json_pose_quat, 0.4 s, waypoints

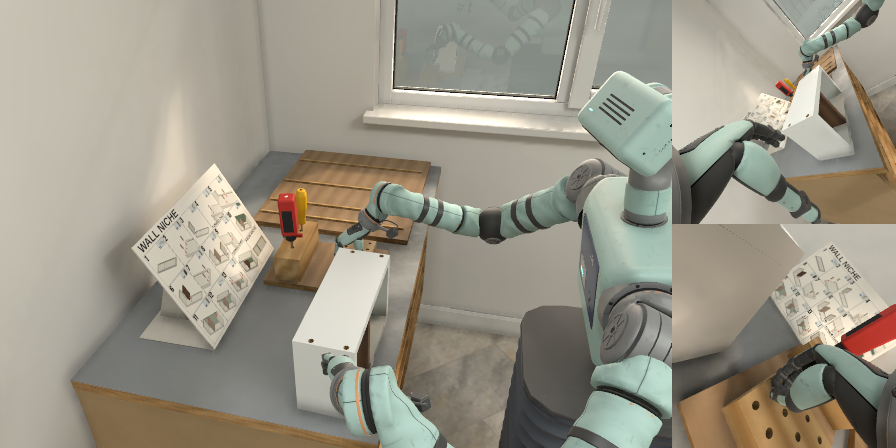R 600 -245 76, 0 0 -100, 94 33 0, 0, tips 13 34 103, 20 46 105, 5 45 104. L 480 315 234, 15 -21 -97, -55 79 -26, 81, tips 12 10 103, 20 -89 104, 5 -90 106. Base. Camera 330 887 912, 22 -82 -52, -97 -25 -2
{"right": {"position": [0.600, -0.245, 0.076], "rotation": [0.001, 0.577, 0.817, 0.001], "gripper": 0.000, "thumb": [0.013, 0.034, 0.103], "index": [0.020, 0.046, 0.105], "middle": [0.005, 0.045, 0.104]}, "left": {"position": [0.480, 0.315, 0.234], "rotation": [0.041, -0.298, 0.946, -0.123], "gripper": 0.081, "thumb": [0.012, 0.010, 0.103], "index": [0.020, -0.089, 0.104], "middle": [0.005, -0.090, 0.106]}, "base": [0.000, 0.000, 0.000]}

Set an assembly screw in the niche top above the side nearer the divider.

{"right": {"position": [0.601, -0.245, 0.089], "thumb": [0.014, 0.040, 0.102], "index": [0.019, 0.043, 0.103], "middle": [0.005, 0.044, 0.103]}, "left": {"middle": [0.005, -0.089, 0.105]}}
